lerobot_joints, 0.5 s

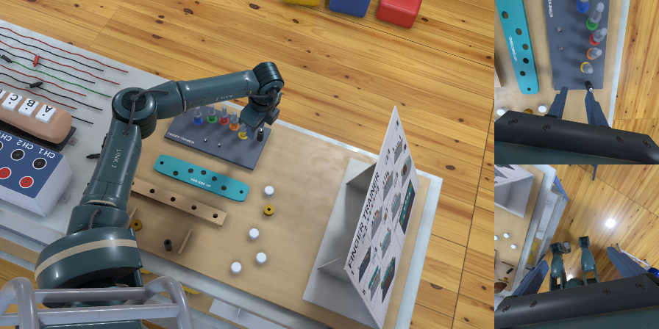R joints 118 37 -87 117 -61 97 -98, 335 -109 327, 0 0 -100, 0 -100 0, 110. L joints 85 69 -91 66 -93 85 -57, 472 558 117, -3 6 -100, 81 59 1, 34. Torso joints 353. Base. Camera 150 -115 1217, 21 45 -87, 95 -31 7
{"right_j1.pos": 117.8, "right_j2.pos": 37.2, "right_j3.pos": -87.1, "right_j4.pos": 117.2, "right_j5.pos": -61.0, "right_j6.pos": 96.9, "right_j7.pos": -97.6, "right_grip.pos": 100, "left_j1.pos": 84.9, "left_j2.pos": 68.7, "left_j3.pos": -91.1, "left_j4.pos": 65.6, "left_j5.pos": -92.6, "left_j6.pos": 85.3, "left_j7.pos": -56.8, "left_grip.pos": 31, "t1.pos": 352.9, "forward.pos": 0.0, "left.pos": 0.0, "turn_left.pos": 0.0}

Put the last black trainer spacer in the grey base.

{"right_j1.pos": 117.8, "right_j2.pos": 37.3, "right_j3.pos": -87.1, "right_j4.pos": 117.2, "right_j5.pos": -61.0, "right_j6.pos": 96.9, "right_j7.pos": -97.6, "right_grip.pos": 100, "left_j1.pos": 81.8, "left_j2.pos": 82.8, "left_j3.pos": -91.6, "left_j4.pos": 99.9, "left_j5.pos": -94.5, "left_j6.pos": 89.4, "left_j7.pos": -7.7, "left_grip.pos": 31, "t1.pos": 352.9, "forward.pos": 0.0, "left.pos": -0.1, "turn_left.pos": 0.0}
